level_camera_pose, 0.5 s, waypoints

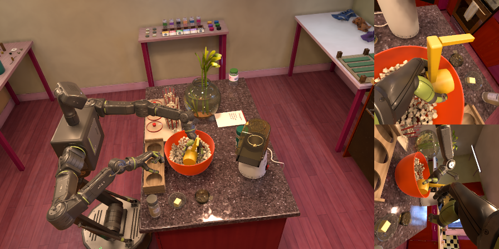R -216 1099 937, 71 70 -5, 32 -26 91, 42, tips 15 19 124, 24 75 125, 6 76 125, -10 40 66, -21 39 59. L -66 1204 1080, -44 68 -59, -88 -43 17, 67, tips 17 -6 125, 21 -88 126, 4 -89 125, -13 -90 121, -28 -85 109. Base. Camera 2267, -5 66 75, 100 7 0
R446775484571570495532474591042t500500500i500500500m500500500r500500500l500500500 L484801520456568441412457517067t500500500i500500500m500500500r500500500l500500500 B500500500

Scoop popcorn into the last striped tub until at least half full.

R446775484571570494532475591042t500499500 L484801521456568441412457517053t500469496i500517500m500509499r501503500
